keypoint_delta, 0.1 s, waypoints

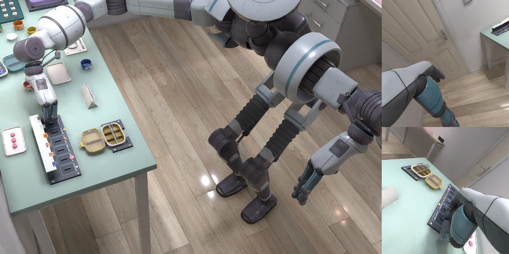R -468 1233 1132, -9 99 -11, 47 -6 -88, 0, tips 25 42 132, 27 72 134, 8 55 92. L 379 978 693, 0 100 0, 79 0 62, 119, tips 21 14 152, 30 -130 154, 6 -130 154. Base. Camera 2066, 3 74 67, 100 -4 0

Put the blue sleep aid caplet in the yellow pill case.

R500500500498501504502500496t499498501i499504501m500500502 L500500500 B500500500
